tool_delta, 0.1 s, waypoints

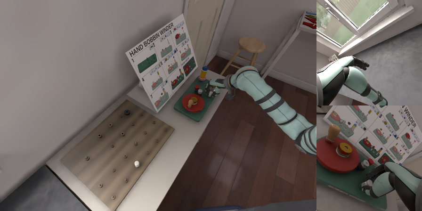R 269 568 509, -1 100 4, -63 -4 78, 8, tips 12 29 104, 20 48 105, 5 50 105. L -112 294 -305, 0 100 0, 100 0 8, 81, tips 13 10 103, 18 -89 104, 3 -90 105. Base. Camera 612, 2 79 61, 100 -3 0

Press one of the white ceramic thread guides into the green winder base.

R499501499501500500492t501505499i500498499m500498499 L500500500500500500500 B500500500
